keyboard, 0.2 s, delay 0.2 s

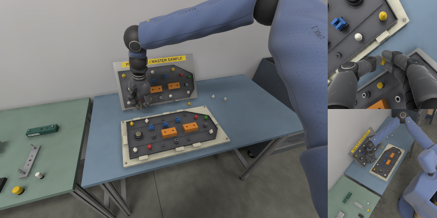R -128 520 581, -8 100 4, -90 -9 44, 0, tips 0 -12 176, 15 7 177, -15 13 179. Head -2 43. Camera 592, 0 68 73, 100 0 0

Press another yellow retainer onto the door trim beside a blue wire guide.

> d45 s3
